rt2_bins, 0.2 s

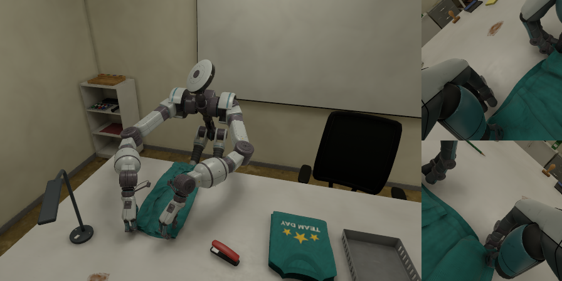R 1027 -93 21, -5 -2 -100, 95 29 -6, 0, tips 21 55 150, 32 68 154, 6 66 152. L 1014 105 46, -6 2 -100, -96 29 6, 35, tips 21 -31 154, 30 -85 155, 6 -86 155. Base. Camera 1821 518 1051, -84 -22 -49, -26 96 1

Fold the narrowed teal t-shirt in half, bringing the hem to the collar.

0 128 128 128 128 128 128 255 128 128 128 128 128 128 128 128 128 128 128 128 128 128 128 140 128 133 128 128 123 128 128 123 128 128 128 128
